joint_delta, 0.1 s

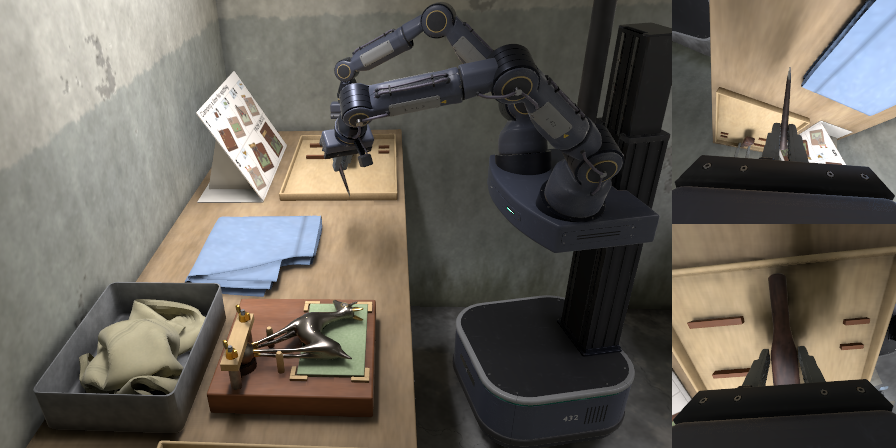R joints 10 41 -20 70 0 63 78, 544 -403 50, 2 10 -99, -98 21 0, 40. L joints -3 46 3 56 12 70 101, 637 96 180, 11 -56 -82, 98 19 1, 10. Torso joints 441. Base. Camera 787 1364 731, -9 -87 -49, -99 13 -5

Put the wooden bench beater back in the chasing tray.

R509511502509505478493491 L500500500500500500500490 B500500500
